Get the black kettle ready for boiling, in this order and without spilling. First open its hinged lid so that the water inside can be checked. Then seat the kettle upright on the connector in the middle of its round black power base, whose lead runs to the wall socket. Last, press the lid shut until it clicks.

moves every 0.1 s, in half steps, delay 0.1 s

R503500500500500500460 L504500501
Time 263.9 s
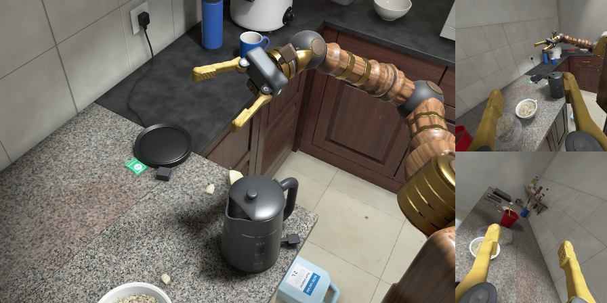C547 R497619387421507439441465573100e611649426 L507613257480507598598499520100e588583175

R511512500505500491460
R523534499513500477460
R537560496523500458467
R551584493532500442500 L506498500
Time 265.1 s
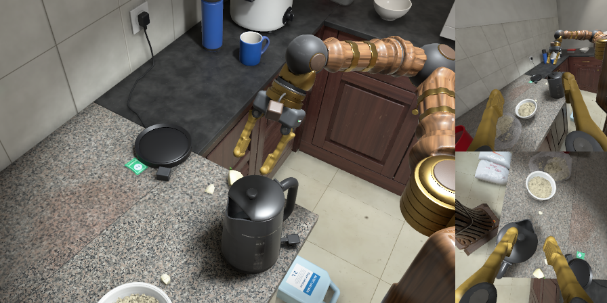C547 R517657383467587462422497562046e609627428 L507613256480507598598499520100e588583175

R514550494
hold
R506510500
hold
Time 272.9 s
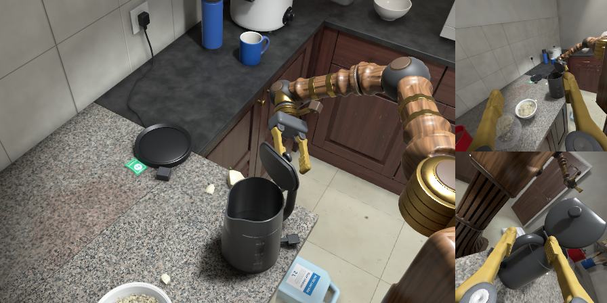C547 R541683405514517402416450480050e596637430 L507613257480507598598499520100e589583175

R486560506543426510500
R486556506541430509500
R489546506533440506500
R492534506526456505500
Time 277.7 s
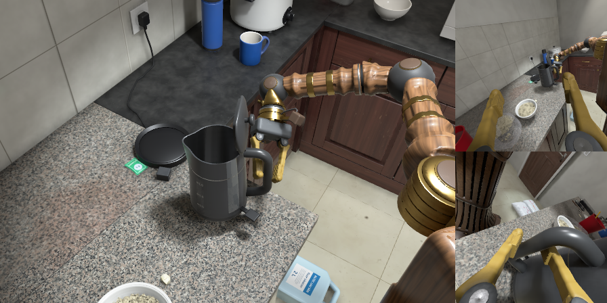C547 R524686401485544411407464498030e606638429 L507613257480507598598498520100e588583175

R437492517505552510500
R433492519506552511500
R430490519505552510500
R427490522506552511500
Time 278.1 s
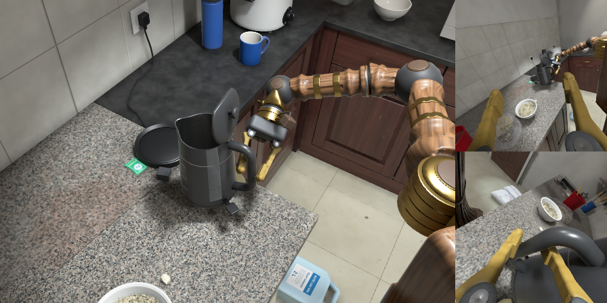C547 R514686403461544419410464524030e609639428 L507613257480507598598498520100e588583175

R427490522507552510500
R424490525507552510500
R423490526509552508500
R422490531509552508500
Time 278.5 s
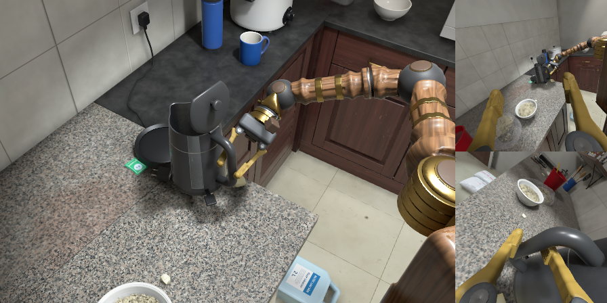C547 R501686407439544434421464549030e609639428 L507613257480507598598498520100e588583175

R420490532509552508500
R419490536510552507500
R416490539510550507500
R414488545511550505500
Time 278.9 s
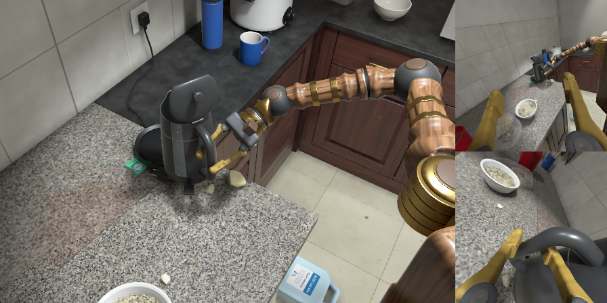C547 R488687412423544454438464570030e605637429 L507613257480507598598498520100e588583175

R411488551511552505500
R411488554513552504500
R419490550513546504500
R429492546513542504500
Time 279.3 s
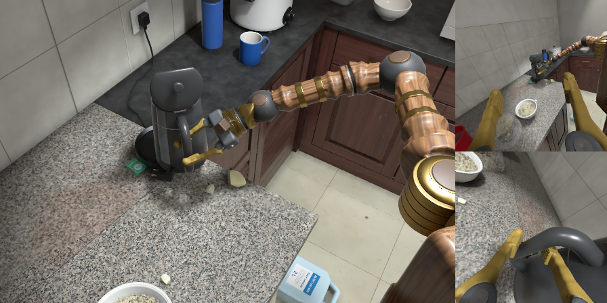C547 R474686420414545478460465584030e594631430 L507613257480507598598498520100e589583175

R439494541513538504500
R439496541513538504500e386474486
R438500543513538504500
R438508549513542501500
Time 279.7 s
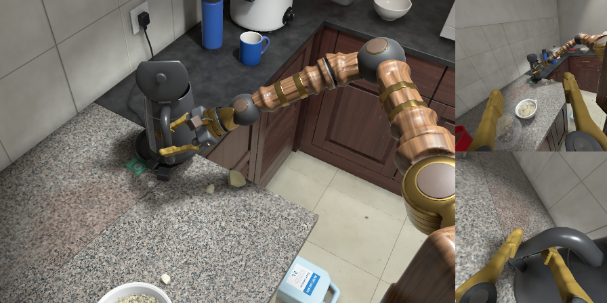C547 R461685426411545497479464591030e580625429 L507613257480507598598498520100e588583175

R438518557514544500500
R449524554513540498500
R463524545513532498500
R480516530513522498500
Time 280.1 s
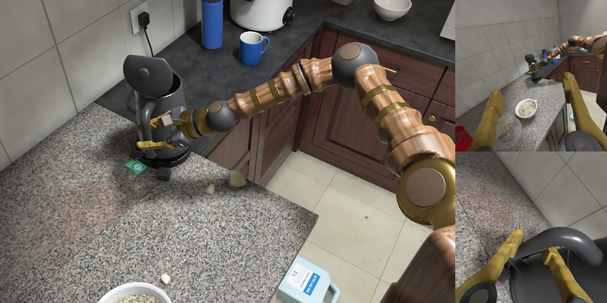C547 R449689434412545517500464593030e569631427 L507613257480507598598498520100e588583175

R495504517
R505496510
R509492505511502500500
R511492502513502498500
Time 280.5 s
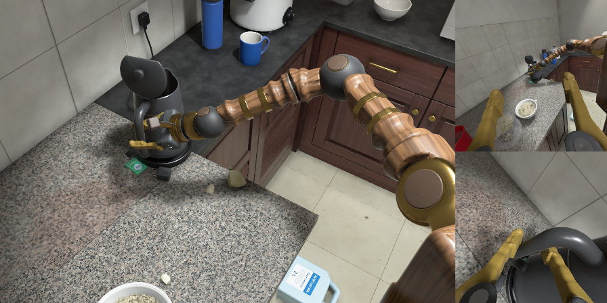C547 R446691437414545523506464593030e567634427 L507613257480507598598498520100e588583175

R511492500516500498500
hold
R511492500516500498500
R513492501
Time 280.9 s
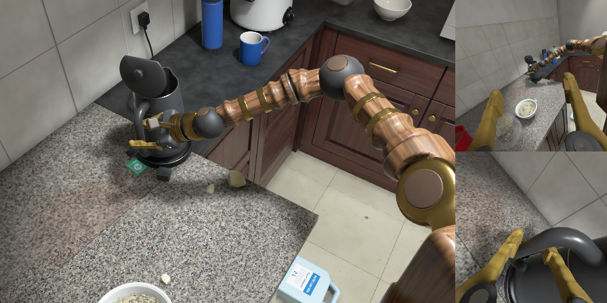C547 R446691437414545524506462592030e567634427 L507613257480507598598498520100e588583175

hold
R511492500513500498500
R510496501511500500500
R509506503509500503500
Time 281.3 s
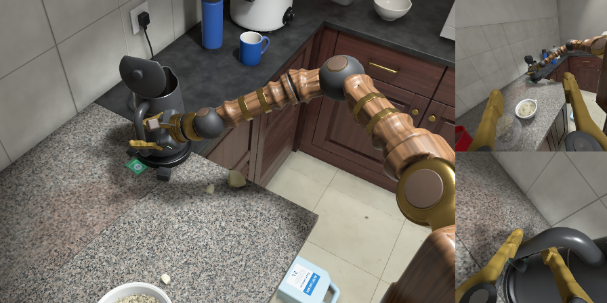C547 R446691437414545525506460592030e567634427 L507613257480507598598498520100e588583175

R509514503506502503500
R511518502
R513516501
R514516502
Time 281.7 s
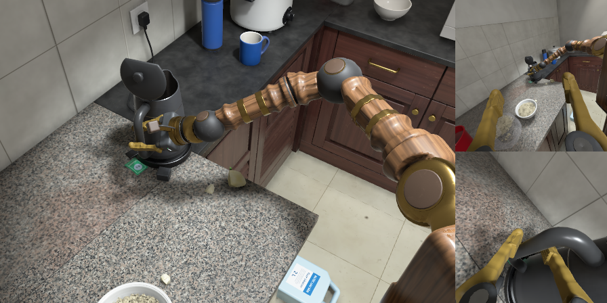C547 R446694437414544525507462592030e566636426 L507613257480507598598498520100e588583175

R514512500
hold
R513500501507500498500
hold
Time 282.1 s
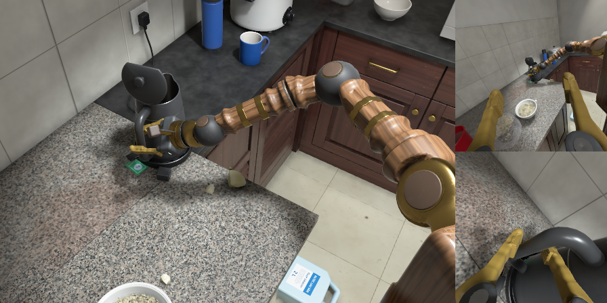C547 R446696437413543525507461592030e565638426 L507613257480507598598498520100e588583175

R513498501
hold
R511494500508502497500
hold
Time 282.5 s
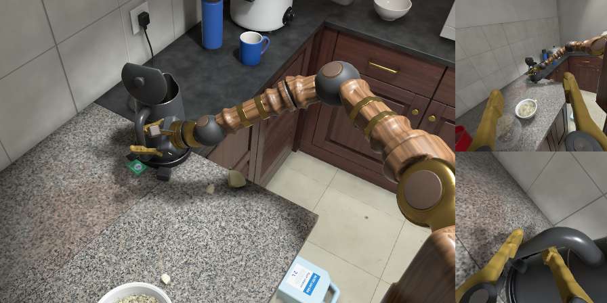C547 R446696437413543525507461592029e565637426 L507613257480507598598498520100e588583175

hold
hold
R513494501508500500500
R513494498510500498500
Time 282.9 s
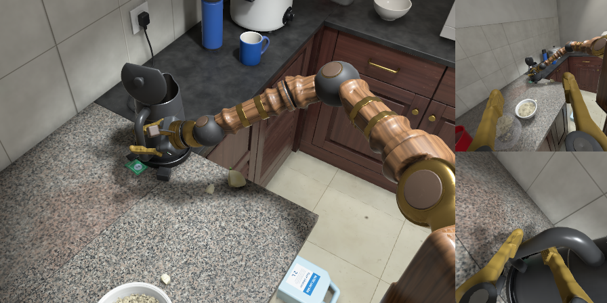C547 R446696437414544526508461592029e565637426 L507613257480507598598498520100e588583175

hold
hold
hold
R513492501508502497521
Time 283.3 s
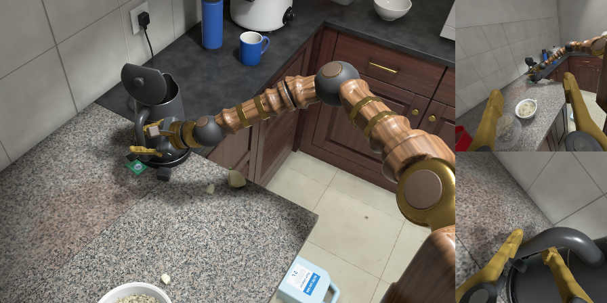C547 R446696437414544526507461592029e565637426 L507613257480507598598498520100e588583175

R510498501499502501500
hold
R510512498
R509510503500500500500
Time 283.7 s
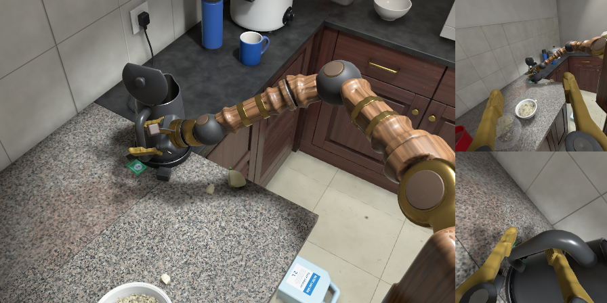C547 R446695437414543526508462592050e565637426 L508613256480507598598499520100e588583175

R523504499500498500500
R541498495
R562494490500498503500
R576490484
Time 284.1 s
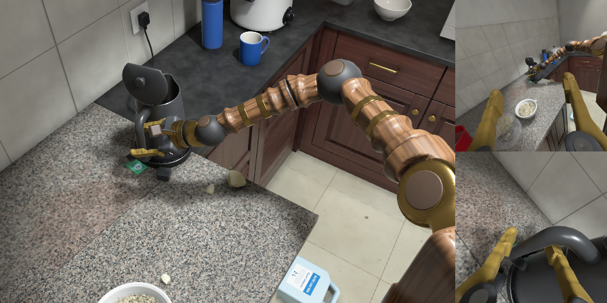C547 R449695437414544525507462592050e568634427 L507613257480507598598498520100e588583175

R572474485511502502500
R552452491530508503500
R527434501550514506500
R510422507564518505500
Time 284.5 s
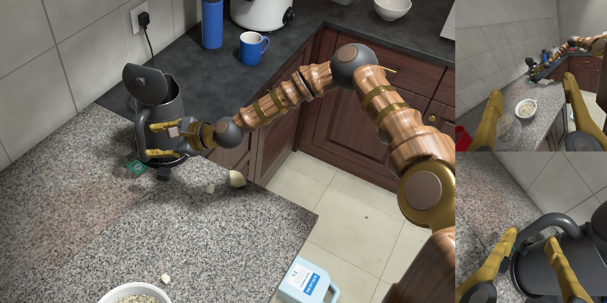C547 R458690434413540531510454588050e573627428 L508613257480507598598499520100e588583175

R499414510571520506500
R496410510574520506500
R496408510575520508500
R495406509575520508500
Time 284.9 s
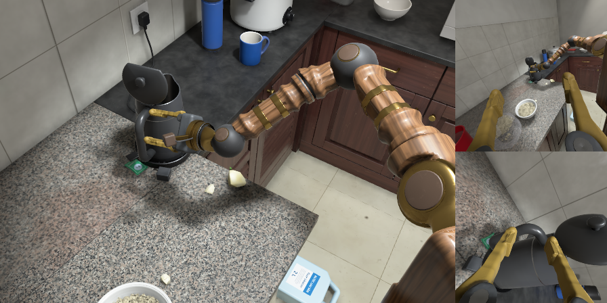C547 R457677436417522551519425563050e571629428 L507613257480507598598499520100e588583175

R495408509575522508500
R495408509574522506500
R496420507565518507500
R499436504551514507500
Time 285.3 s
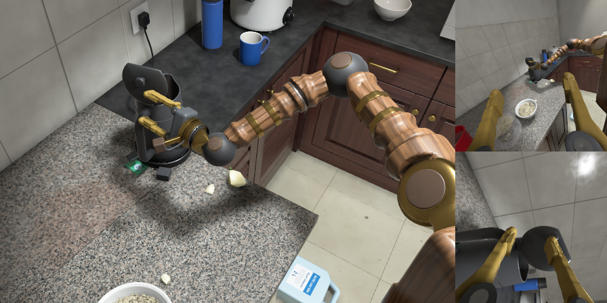C547 R456663437423496564526407525050e567634427 L507613257480507598598499520100e588583175

R501458501534510505500
hold
hold
hold
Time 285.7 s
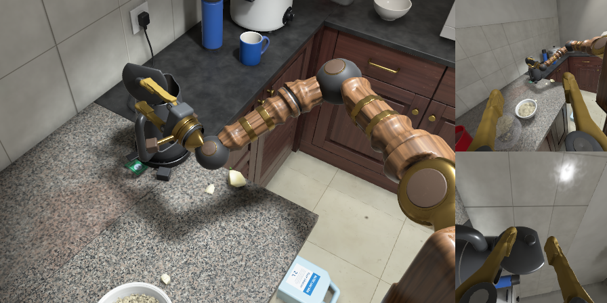C547 R455656437427482566529404506050e565636426 L507613257480507598598499520100e588583175

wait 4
R503500503
hold
hold
hold
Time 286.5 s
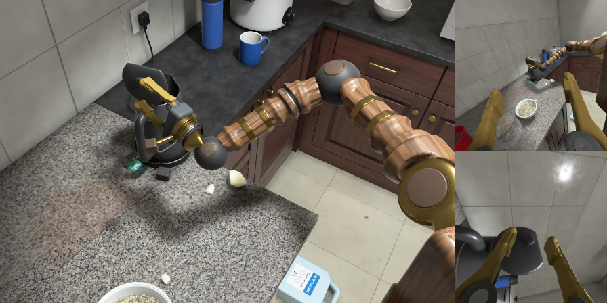C547 R455656437427482566529404505050e565637426 L507613257480507598598498520100e588583175

R498496517
R488494530
R481494543501498501500
R479494546
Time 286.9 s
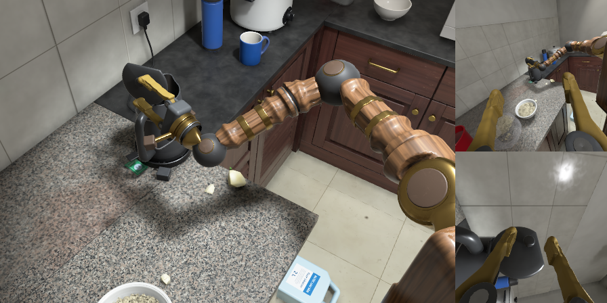C547 R453656441427481566529404505050e565637426 L507613257480507598598499520100e588583175

R480494544
R485494536
R492496523
R499498513
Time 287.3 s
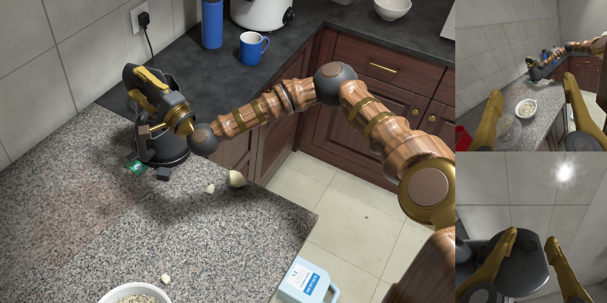C547 R450655447427481565529405505050e564638425 L507613257480507598598499520100e588583175

hold
R503498503500500500465
R504498501
hold
